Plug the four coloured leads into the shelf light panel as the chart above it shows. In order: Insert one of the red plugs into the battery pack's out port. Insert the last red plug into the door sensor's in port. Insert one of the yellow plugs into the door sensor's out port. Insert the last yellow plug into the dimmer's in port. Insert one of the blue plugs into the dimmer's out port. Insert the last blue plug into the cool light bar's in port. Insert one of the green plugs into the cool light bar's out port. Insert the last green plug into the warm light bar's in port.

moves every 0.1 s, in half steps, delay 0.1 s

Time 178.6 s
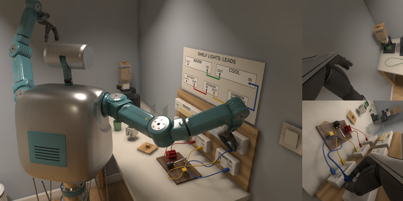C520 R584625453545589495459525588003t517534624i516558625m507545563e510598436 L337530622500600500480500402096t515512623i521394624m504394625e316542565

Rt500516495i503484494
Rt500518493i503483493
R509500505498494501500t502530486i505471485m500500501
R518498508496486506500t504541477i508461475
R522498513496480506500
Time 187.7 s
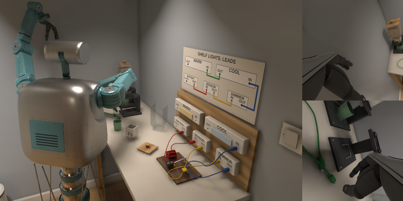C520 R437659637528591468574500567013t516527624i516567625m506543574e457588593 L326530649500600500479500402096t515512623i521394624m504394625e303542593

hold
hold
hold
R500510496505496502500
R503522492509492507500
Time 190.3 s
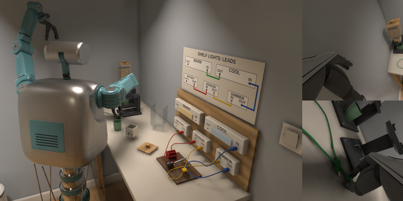C520 R437672636521596480569500572001t515535624i516558625m506544568e464592592 L326530649500600500479500402096t515512623i521394624m504394625e304542593

R504460494500498500500t502514495i503485495m500500497
R508430488500496500500t501509497i502491497m500500497
R515402479498494501500t500507498i501492498m500500497
R521382472496492500500e545418473
R527372465496490500500t501509497i501490496m500501498e549414465
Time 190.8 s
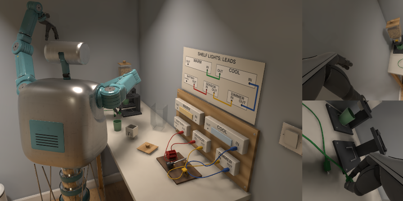C520 R440653632522595480566501575002t515535624i516559626m507544564e472580589 L326530649500600500479500402096t515512623i521394624m504394625e304542593

R529370460496490500500t501511497i502488496e549418456
R533372454496490500500t501513496i502487495e549424450
R537374453495488498500t502515495i503485495e546416438
R544378450495486498500t502517494i503483494e549416424
R555386443495482498500t502518494i503483493e560434413
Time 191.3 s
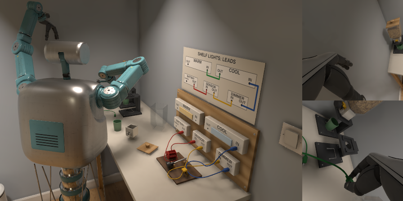C520 R449620621525595480557503582002t516535624i516558626m507545563e485558574 L326530649500600500479500402096t515512623i521394624m504394625e304542593

R567398436496476500500e576460405
R579412429496470500500e588484393
R590428425495464498500
R599446424495460498500
R604460421497458497500
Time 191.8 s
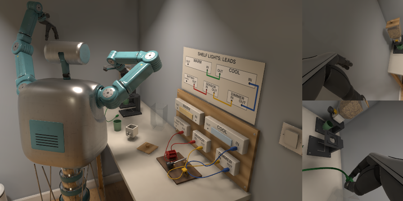C520 R467599604530594484535505593002t516535624i516558625m507545563e508557545 L326530649500600500479500402096t515512623i521394624m504394625e304542593

R606472416497458497500
R607480412496460495500
R603482409494464496500
R599482404495468498500
R595482399497474497500
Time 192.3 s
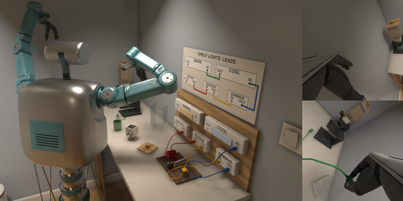C520 R497592580537593494498507600002t516535624i516559625m507545563e522582513 L326530649500600500479500402096t515512623i521394624m504394625e304542593

R591482394497478497500
R585482390496482495500e486568428 Le499500498
R582484387494486496500e483554431
R578484384494490496500e475534428 Le499500498
R576482383497492497500e467516418 Le500502500
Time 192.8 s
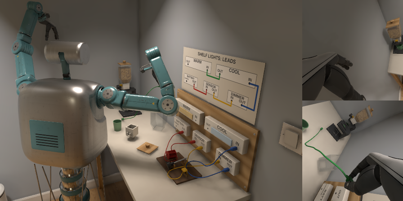C520 R517588554539592499483508598002t516535624i516559625m507545563e518600493 L326530649500600500479500402096t515512623i521394624m504394625e304542592

R573482382497494497500e460500411 Le500500500
R570484379496494495500e454490413 Le500502500
R566484381496494495500e451482421
R564484380497494497500e441470418
R560486377497494497500e436456422
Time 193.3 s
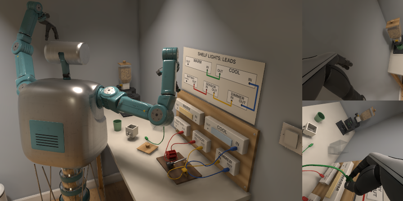C520 R535584523542591500477511597002t516535624i516559625m507545563e506597470 L326530649500600500479500402096t515512623i521394624m504394625e304542592

R557486374496494495500e430446429
R552486371498494494500e434440443
R548502377498494494500e447452459
R545530387499492496500e464478474
R539570420497490499500e481516484
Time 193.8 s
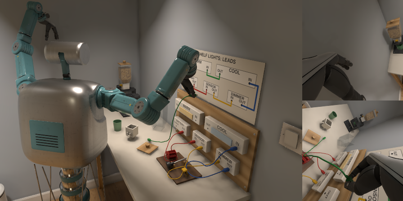C520 R549583491545590501472513595002t516535624i516559625m507545563e491586457 L326530649500600500479500402096t515512623i521394624m504394625e304542592

R529608469497488499500e489558489
R519630516497488499500
R515632542500488500500
R514620546500490500500
R518602540500492500500
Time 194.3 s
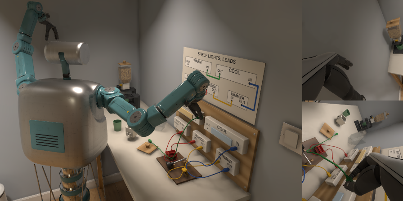C520 R555611489545589505462514592002t516535624i516559625m507545563e489604456 L326530649500600500479500402096t515512623i521394624m504394625e304542592

R518574529
R516544519
R511520511
Rt501512496i502488496
Rt501507498i501493498
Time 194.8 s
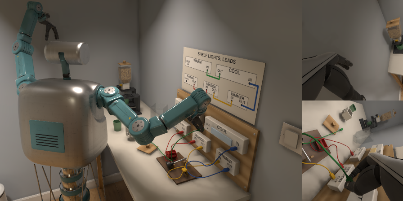C520 R559626495545589506460514591002t516535624i516559625m507545563e490609458 L326530649500600500479500402096t515512623i521394624m504394625e304542592

hold
hold
R507500501501502497500
R513500506502504495500
R516502507
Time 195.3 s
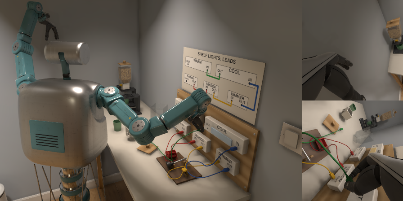C520 R560625495546589506461514591003t516535624i516559626m507545563e490610458 L326530649500600500479500402096t515512623i521394624m504394625e304542592

R513500506
R510500504
R510500504
R509500505500498500500
R509500505
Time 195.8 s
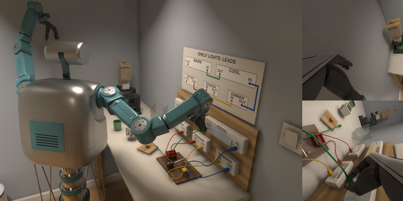C520 R563626496546588506461514591003t517535624i516559626m507545563e492609460 L326530649500600500479500402096t515512623i521394624m504394625e304542592

R508500503499498498500t500509497i502490497
Rt499511496i502488496
Rt499513495i502486495
Rt499514495i502484494
Rt499516494i503483493
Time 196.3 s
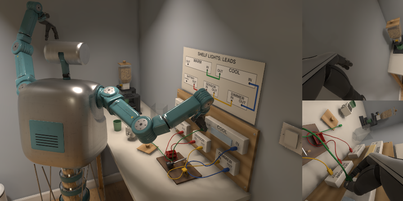C520 R563626496547588506461514591002t518536624i516559626m507545563e493609460 L326530649500600500479500402096t515512623i521394624m504394625e304542592

R508500503502494499500t500527488i505472486m500500501
R516500507500486500500t503539478i508460475
R521500509500480500500t503540477
R521502509500480500500i508460475
R521502509502484499500i508460474m500500499
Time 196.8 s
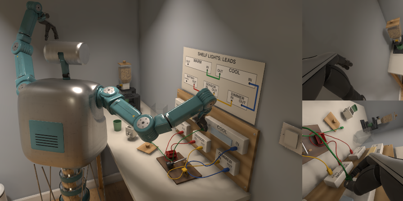C520 R565625497545589512450514585000t521538623i516559625m507545564e496607462 L325530649501600500479500402096t515512623i521394624m504394625e304542592

R521504509501488497500t501538478
R521504509
R518504508499498498500
R514502507499504498500
R508502503501512497500
